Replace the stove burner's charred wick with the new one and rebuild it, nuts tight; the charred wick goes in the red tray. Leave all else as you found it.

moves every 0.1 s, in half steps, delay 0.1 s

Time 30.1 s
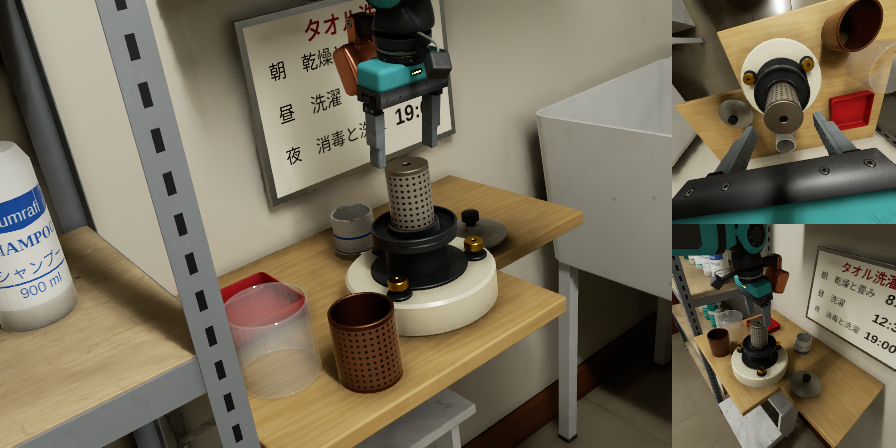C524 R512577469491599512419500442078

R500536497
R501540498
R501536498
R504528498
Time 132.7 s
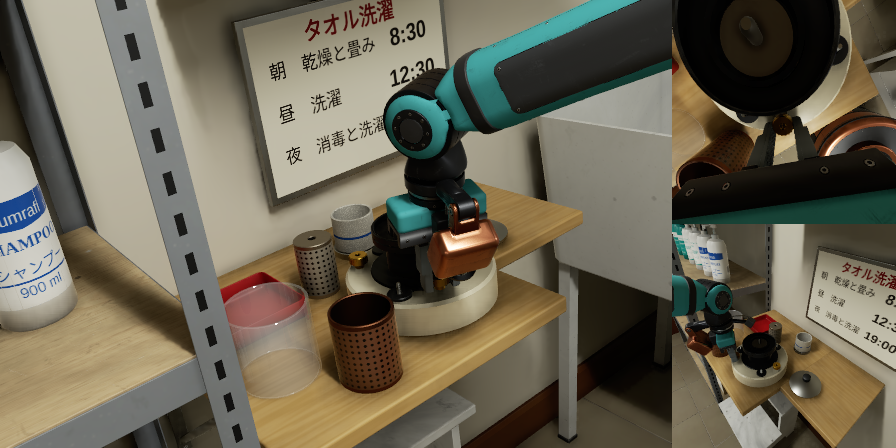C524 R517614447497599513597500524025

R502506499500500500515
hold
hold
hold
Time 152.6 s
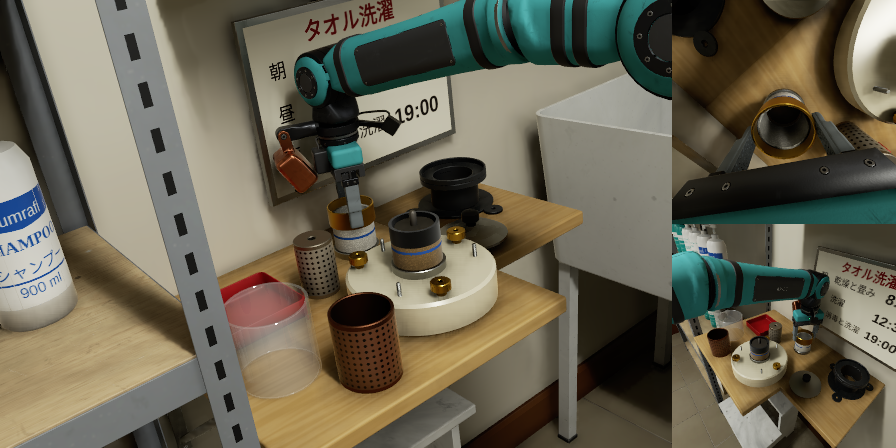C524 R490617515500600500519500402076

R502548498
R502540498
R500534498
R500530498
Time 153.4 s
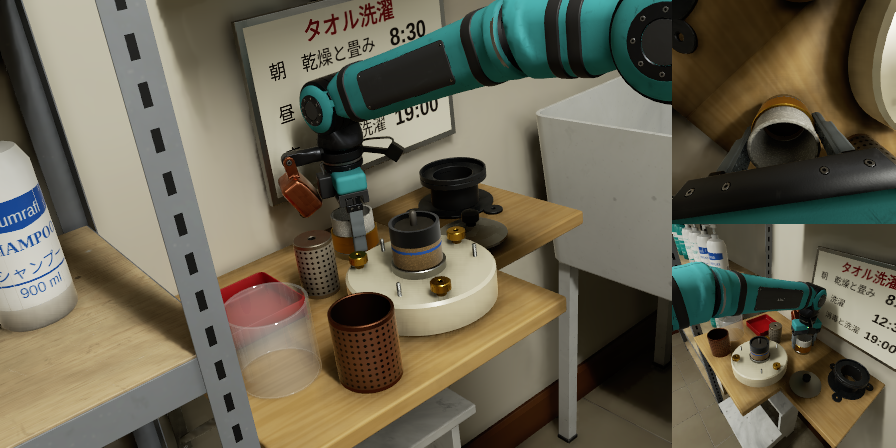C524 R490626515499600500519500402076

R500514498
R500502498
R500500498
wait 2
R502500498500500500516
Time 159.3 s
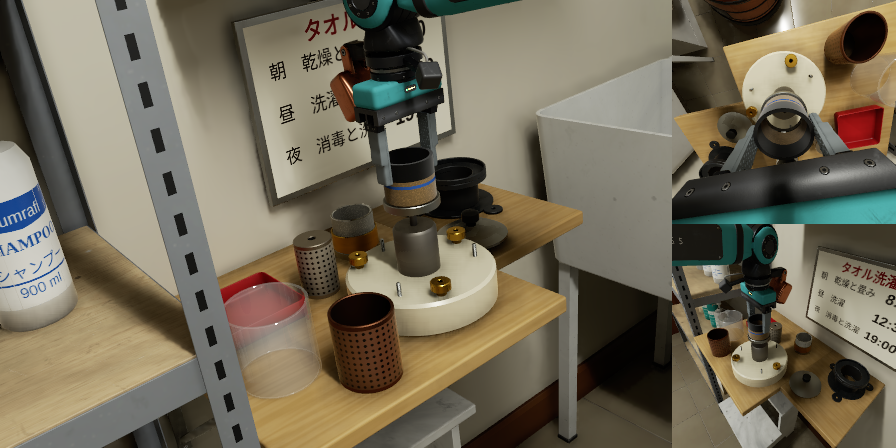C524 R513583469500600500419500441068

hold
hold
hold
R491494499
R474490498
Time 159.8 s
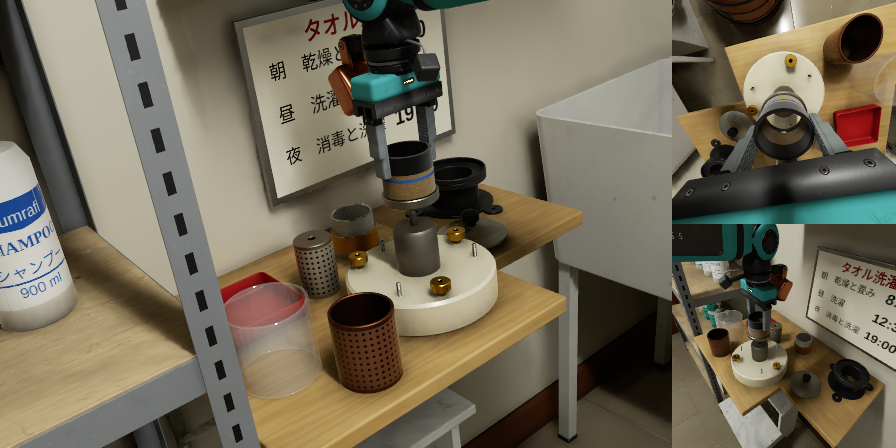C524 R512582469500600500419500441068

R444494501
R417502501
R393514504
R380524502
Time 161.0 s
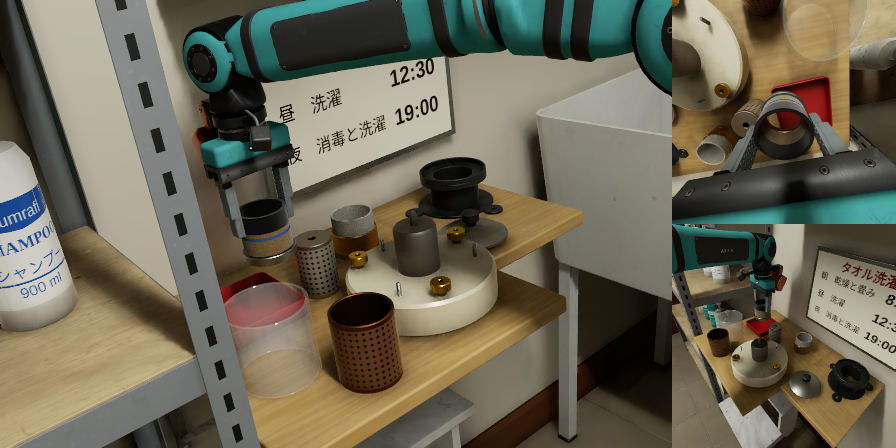C524 R460597471501600500419500441068

R442568502
R467552501
R487530501
hold
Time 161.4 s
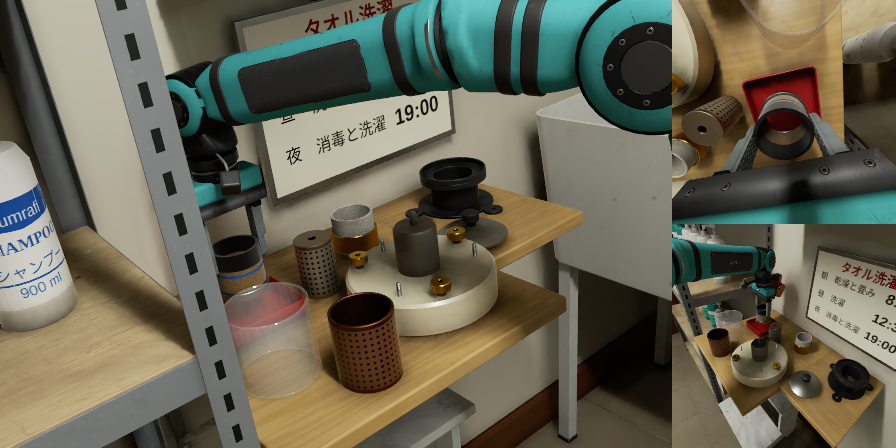C524 R450608471500600500419500441068

hold
R503498500
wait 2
R503510500
R503524500
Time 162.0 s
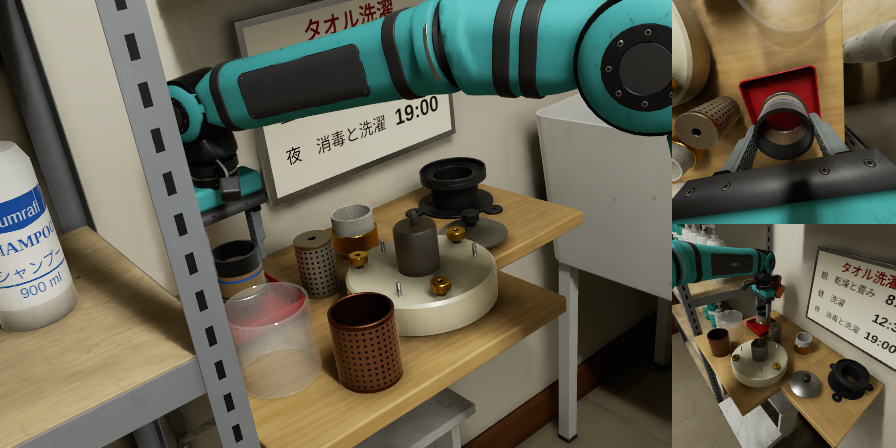C524 R449610471500600500419500441068

R503538500
R503540500
R503536500
R503526500
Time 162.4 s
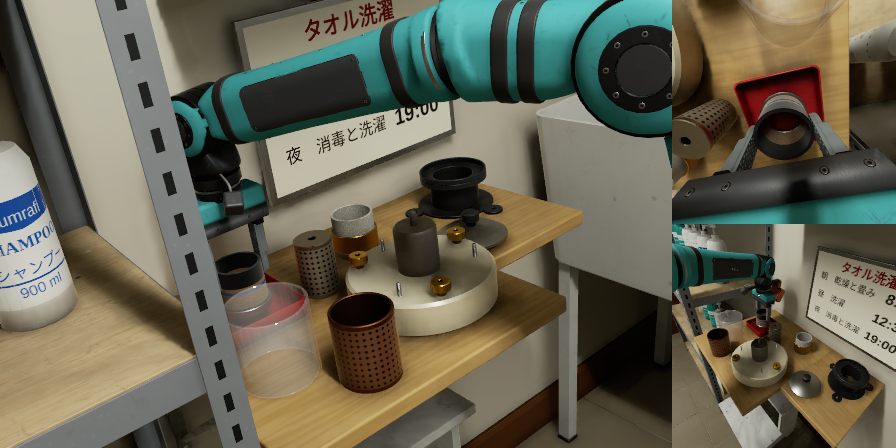C524 R449615471500600500419500441068

R503514500
R503504500502500501518
hold
hold
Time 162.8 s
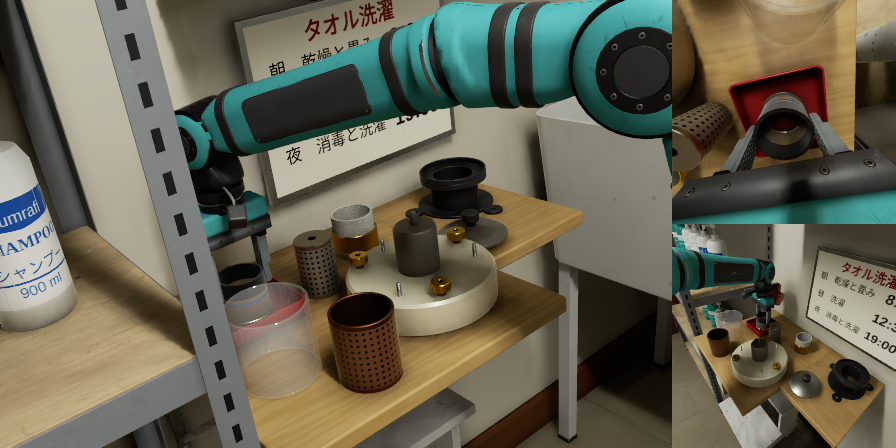C524 R449619471500600500419500441074

hold
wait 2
R502478501
R503458500
R504436501
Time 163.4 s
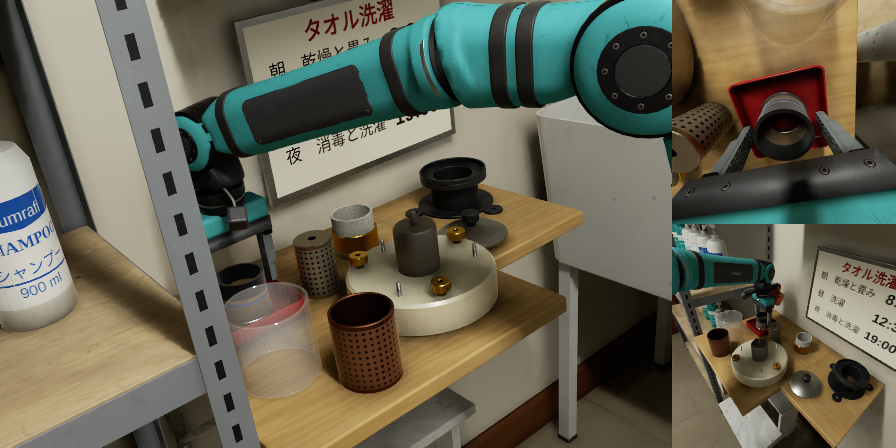C524 R449619471500600500419500441086

R512424501500496500500
R531430508500486500500
R557444517500474500500
R584464532500458500500
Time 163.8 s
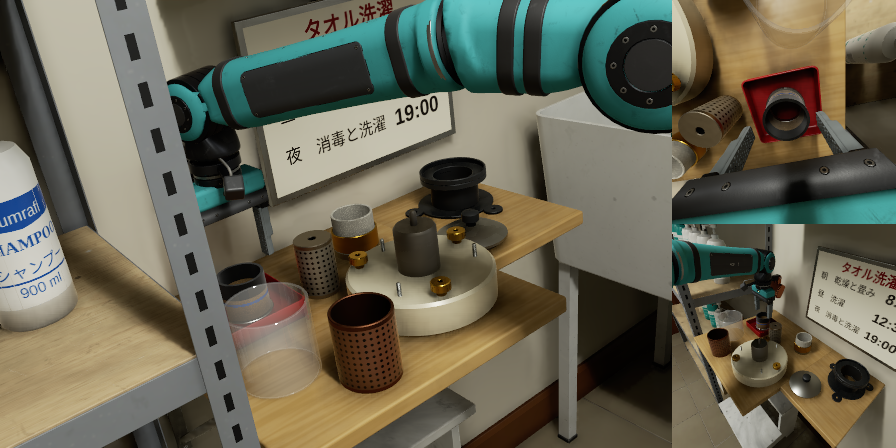C524 R451608471500600500421500439086

R603480545500444500500
R611492560500434500500
R612496575500430500500
R604498589500428500500
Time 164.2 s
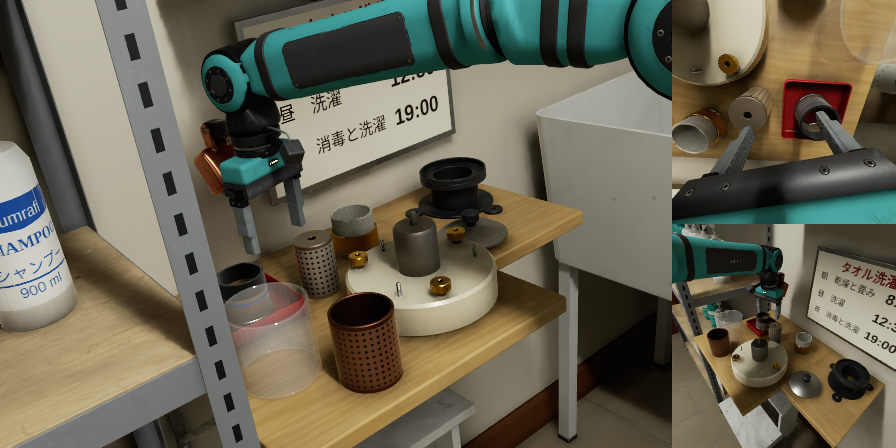C524 R466603479500600500443500418086

R594498599500428500500
R578504608499428498500
R563508615499430498500
R546518609500438500500
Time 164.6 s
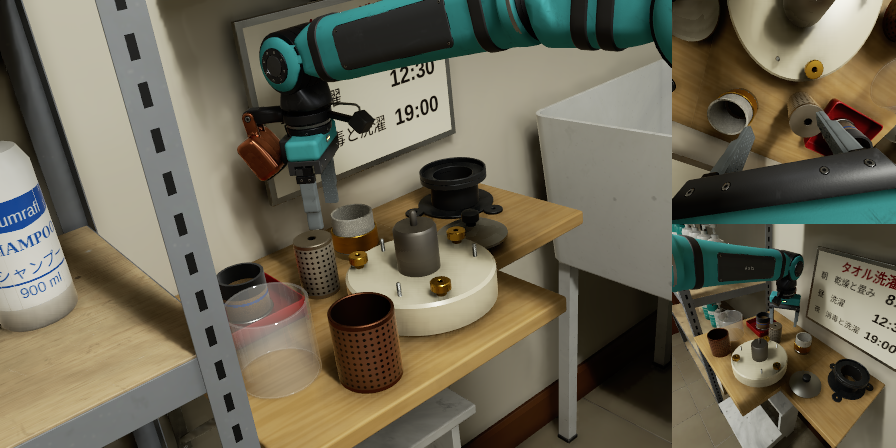C524 R483604495499600500482500402086

R535522598502448500500
R525528569502464500500
R514528542502478500500
R506520517
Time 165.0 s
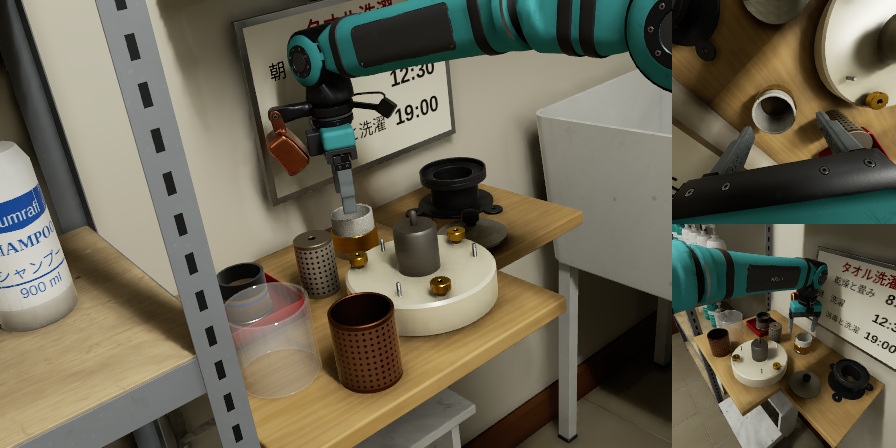C524 R489608512500600500515500401086

hold
R502500500
hold
hold
R500510498
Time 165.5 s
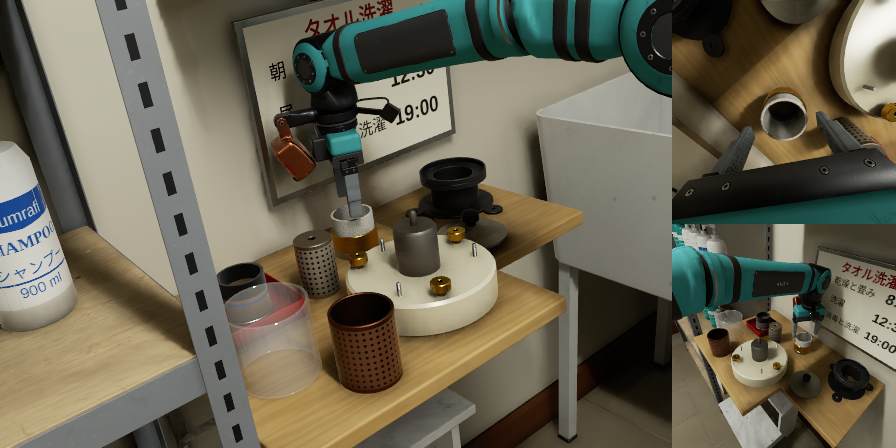C524 R490611515500600500519500402086

R500524498
R500536498
R500540500
R502536498
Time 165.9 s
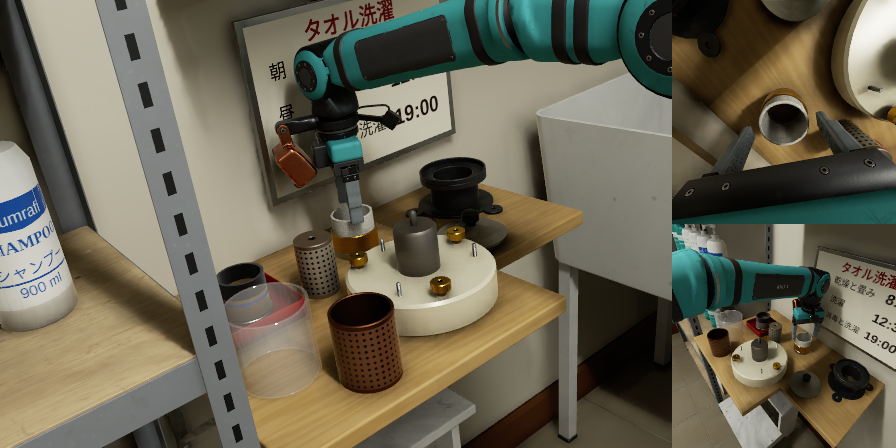C524 R490613515500600500519500402086

R502528498
R502516498
hold
hold
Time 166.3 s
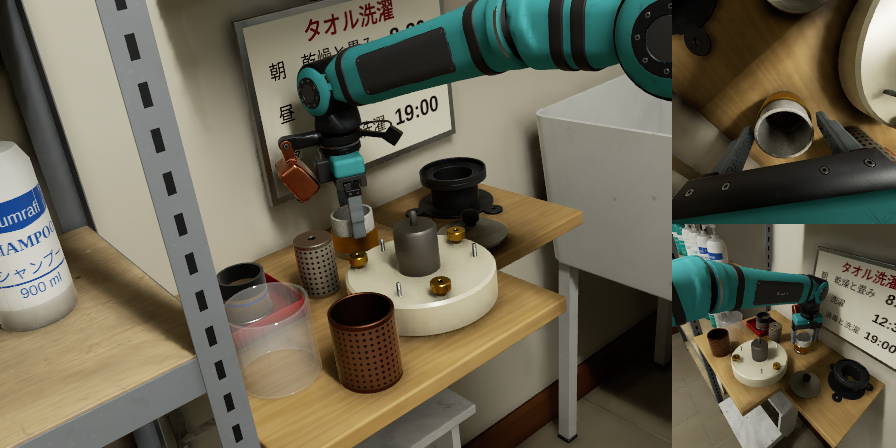C524 R490620515500600500519500402086

hold
R500496500500500500471
hold
hold
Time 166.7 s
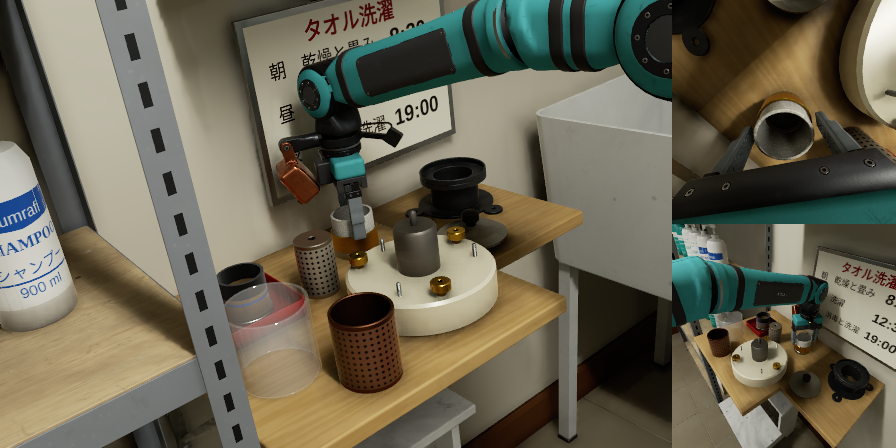C524 R490620515500600500519500402084

hold
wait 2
R503480494500502500500
R506460489500506500500
R516434470500520500500
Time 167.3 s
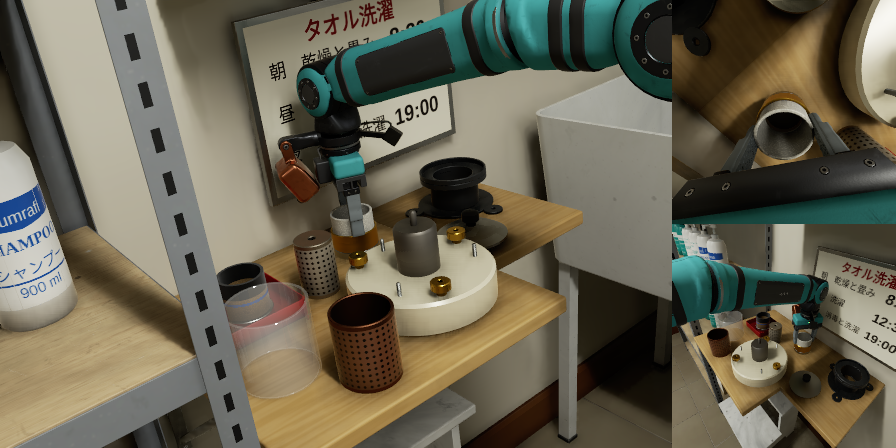C524 R490619515500600500518500402068

R525418450500534500500
R535410426500550500500
R542406413500558500500
R545406409500564500500
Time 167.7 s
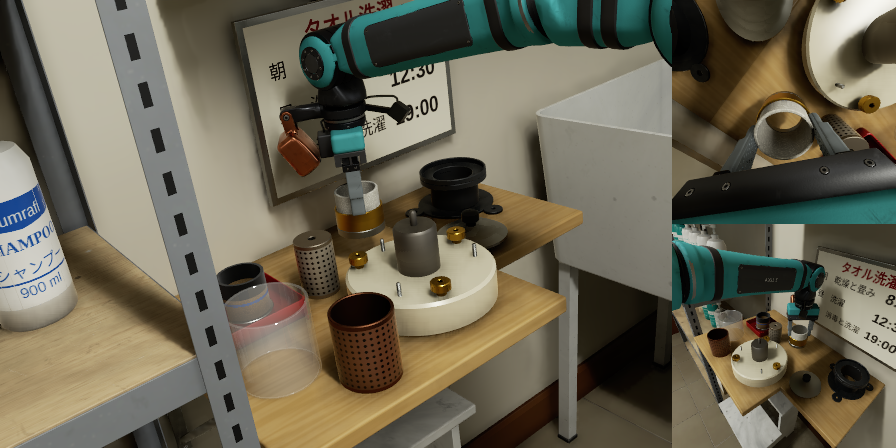C524 R494606506500600500497500400068

R545406408500564500500
R545406409500564500500
R545410408500564500500
R544424410500562500500
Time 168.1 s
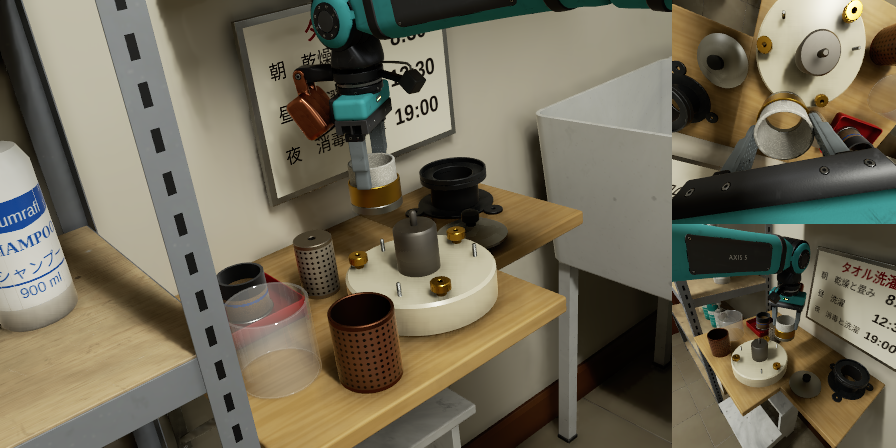C524 R502590490500600500459500409068

R543442413499560498500
R542466417499558498500
R539486422499554498500
R530504440500542500500
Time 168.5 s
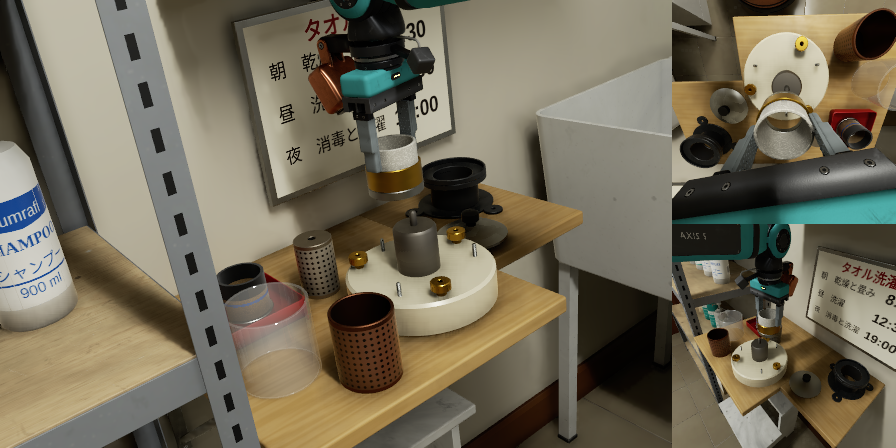C524 R509581475500600500429500429068

R520516461499526501500
R510516482
R505508494500504500500
hold
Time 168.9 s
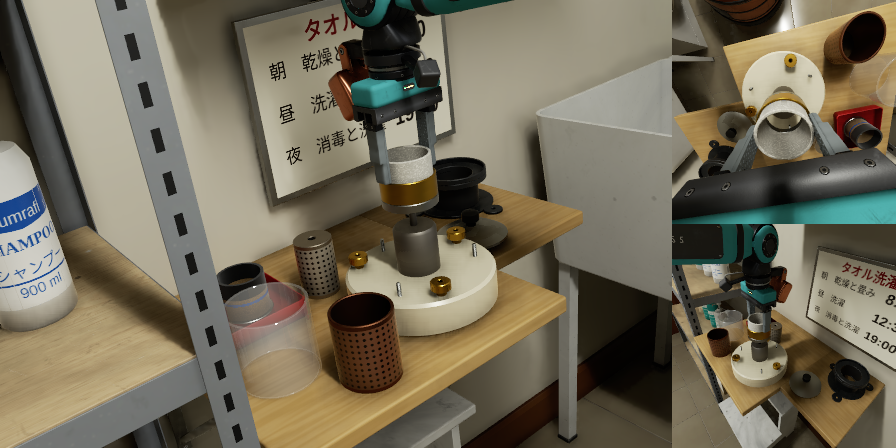C524 R512583469500600500419500441068

hold
hold
R503512500
R503528500
R503538500
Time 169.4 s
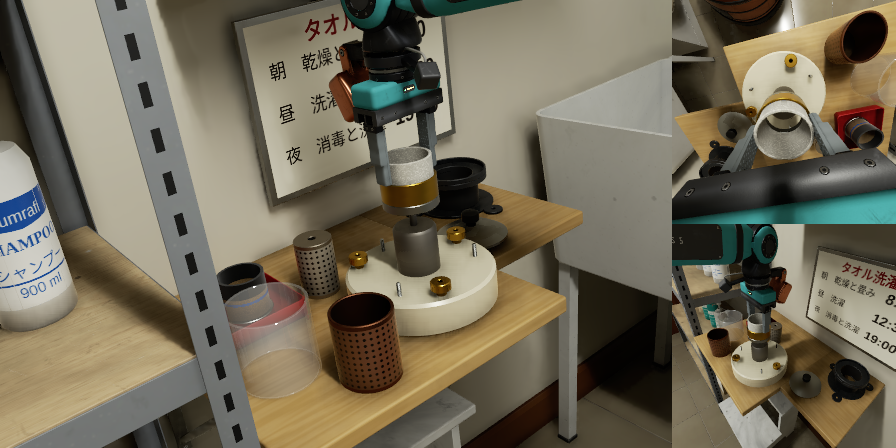C524 R512584469500600500419500441068

R502540501
R503540500
R501540498
R501546498
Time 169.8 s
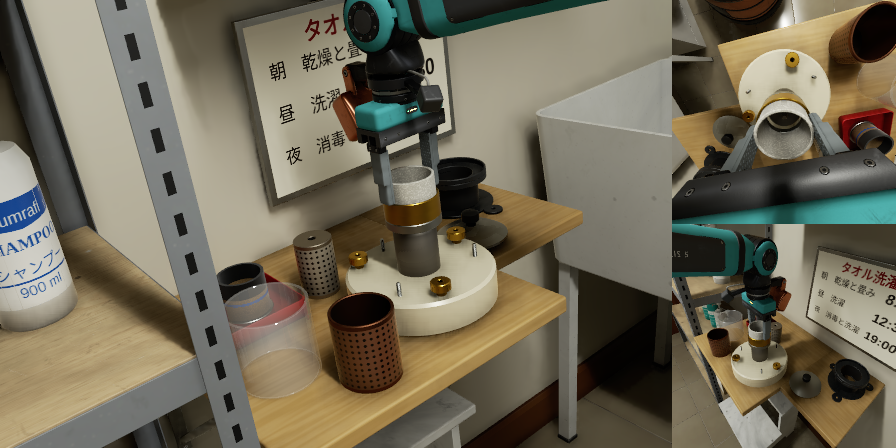C524 R513592469500600500419500441068

R501554498
R503562500
R503558500
R503548500
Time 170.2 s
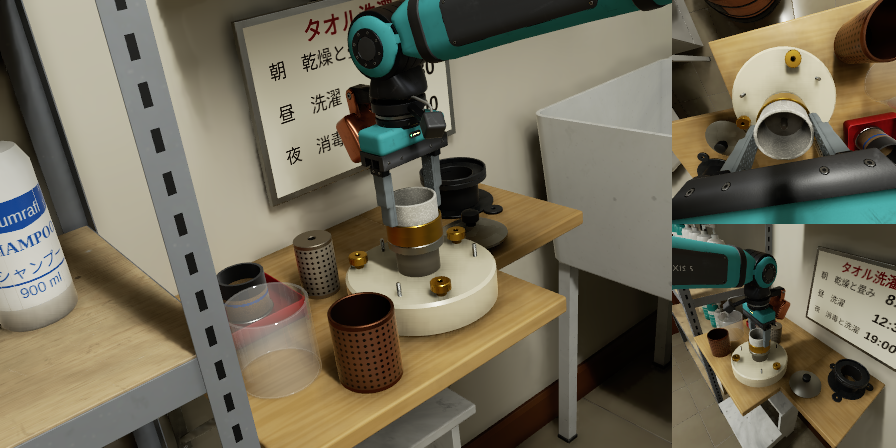C524 R513598469500600500419500441068

R503538500
R503532500
R501530498
R501528498
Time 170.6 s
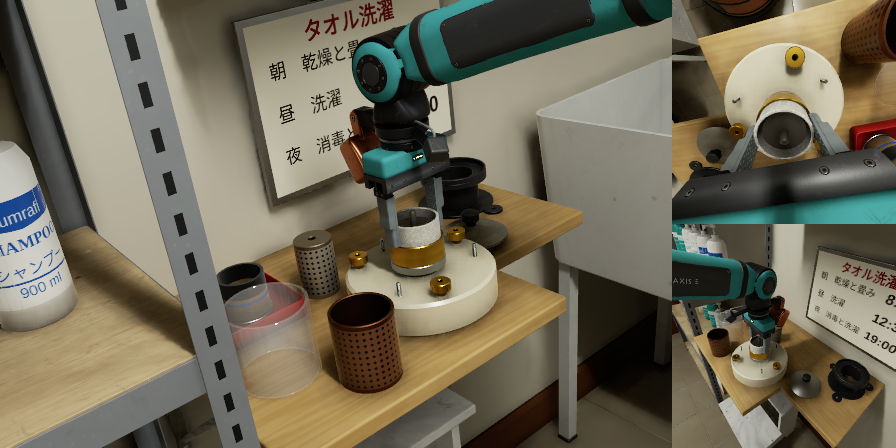C524 R513607469500600500419500441068

R503528500
R503530500
R503528500
R503518500
R503508500
R503506500
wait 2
R503506500500500500518
hold
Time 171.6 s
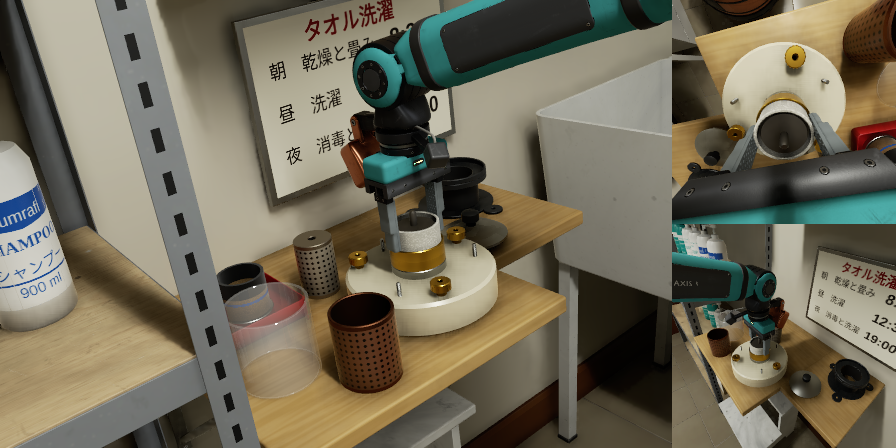C524 R512608469500600500419500441068

hold
hold
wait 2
R501496498
R501478498
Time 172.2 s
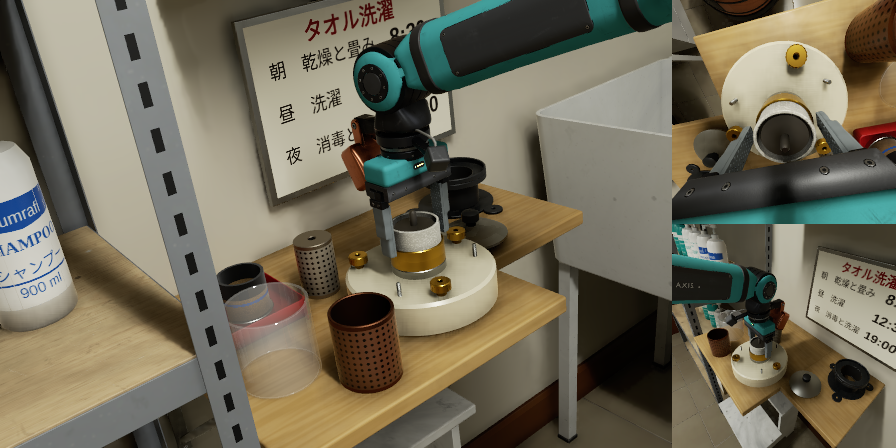C524 R513609469500600500419500441086

R501460498
R503436500
R504422505500498500500
R508422523500490500500
